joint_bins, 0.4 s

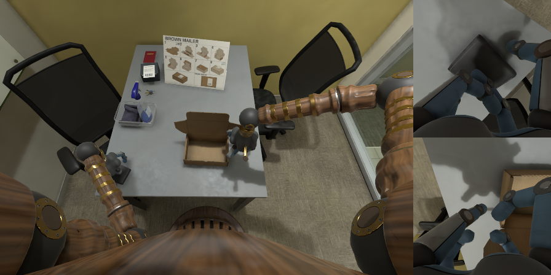R joints 41 77 -130 112 59 -62 42, 498 -166 124, 0 -4 -100, 73 68 -3, 14, tips 0 0 179, 34 0 132, 0 34 132, -34 0 133. L joints 32 -8 6 103 1 -95 -56, 392 488 21, 0 0 -100, -95 31 0, 125, tips 0 72 179, -26 0 113, 0 -72 179, 14 0 154. Torso joints 529. Base. Head 1 62. Camera 100 1 1004, 46 1 -89, 2 -100 0

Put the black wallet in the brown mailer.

128 128 128 128 128 128 128 19 128 128 128 128 128 128 128 128 128 128 128 128 128 128 128 127 128 129 128 141 128 121 129 128 128 128 128 133 129 128 128 128 128 128 128 128 128 128
